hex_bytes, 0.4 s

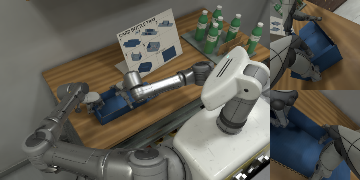R -56 1067 858, 8 99 -12, -53 14 83, 104, tips 6 -31 123, 29 154 106, 7 110 135, -18 153 109. L -190 1071 790, 0 100 2, -84 2 -53, 1, tips 17 -36 123, 20 -57 119, 7 -50 65, -11 -46 60. Base. Camera 1115, 1 75 66, 100 -1 0

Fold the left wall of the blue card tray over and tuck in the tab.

7FB7FE7FF80080080000080383481480A80A8028008008007FB7B484780180982D7D681480BFFF8008008008047F280D800800800800800800800800800
